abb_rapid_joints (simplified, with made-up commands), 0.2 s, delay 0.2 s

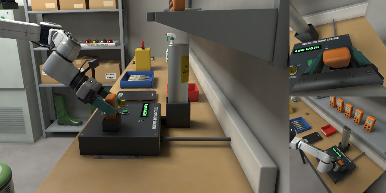R joints -93 80 99 111 -26 -67 102, 775 380 146, 56 56 -61, 71 -71 0, 86. Torso joints 498. Camera 1489 -92 434, -73 62 -29, 65 76 -3
MoveAbsJ [-93.3,79.8,99.1,111.3,-26.2,-66.9,102.3], v10, fine, tool0;
g_MoveTo 85.8;
Set_torso [497.8];

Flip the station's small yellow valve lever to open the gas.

MoveAbsJ [-93.4,81.2,97.9,111.9,-28.0,-67.5,102.7], v30, fine, tool0;
